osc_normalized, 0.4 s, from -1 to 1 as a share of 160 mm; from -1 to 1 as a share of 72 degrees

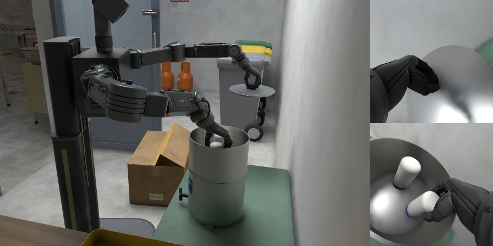R 478 -230 291, -2 0 -100, 97 23 -2, 45, tips 12 11 104, 18 69 105, 3 67 105, -10 61 102, -23 62 92. L 705 287 387, 0 0 -100, -97 26 0, 18, tips 12 -23 104, 18 -55 105, 4 -53 105, -10 -48 102, -23 -50 92. Base. Camera 346 -1241 772, 2 94 -35, 100 -1 1

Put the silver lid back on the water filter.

[-0.002, 0.022, -0.001, 0.010, 0.006, -0.532, 0.28, 0.005, 0.039, -0.015, 0.000, -0.023, -0.006, 0.001, -0.019, -0.006, 0.000, 0.000, 0.000, 0.000, 0.000, 0.000, -0.002, -0.004, 0.002, 0.000, 0.000, 0.000, 0.93, 0.000, 0.000, 0.000, 0.000, 0.000, 0.000, 0.000, 0.000, 0.000, 0.000, 0.000, 0.000, 0.000, 0.000, 0.000, 0.000, 0.000, 0.000]
